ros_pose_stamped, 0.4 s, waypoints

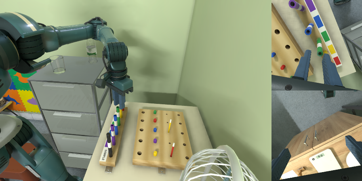R 306 -295 312, 0 0 -100, 0 100 0, 110. L 331 318 108, 1 0 -100, -92 40 -1, 24. Base. Camera 568 -106 483, -31 78 -54, 93 38 2
right_pose: {position: {x: 0.3058, y: -0.2946, z: 0.3122}, orientation: {x: 0.001, y: 1.000, z: 0.000, w: 0.001}}
right_gripper: {position: 0.1100}
left_pose: {position: {x: 0.3309, y: 0.3182, z: 0.1081}, orientation: {x: -0.550, y: 0.835, z: -0.002, w: 0.002}}
left_gripper: {position: 0.0240}
base: {forward: 0.0000, left: 0.0000, turn_left: 0.000}

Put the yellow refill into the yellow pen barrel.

right_pose: {position: {x: 0.3061, y: -0.2947, z: 0.3121}, orientation: {x: 0.001, y: 1.000, z: 0.000, w: 0.000}}
left_pose: {position: {x: 0.4848, y: 0.3460, z: 0.1206}, orientation: {x: -0.549, y: 0.836, z: -0.002, w: 0.000}}
base: {forward: 0.0000, left: -0.0002, turn_left: 0.000}
